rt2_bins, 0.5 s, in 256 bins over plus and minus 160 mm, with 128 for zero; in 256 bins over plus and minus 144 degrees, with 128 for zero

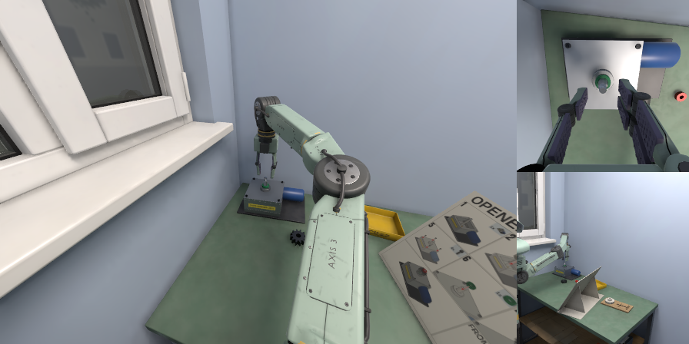R 837 183 171, 1 0 -100, 10 -100 0, 43. Base. Camera 242 27 535, 82 26 -51, 30 -95 0

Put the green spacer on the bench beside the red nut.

0 129 128 89 128 128 128 163 128 128 128
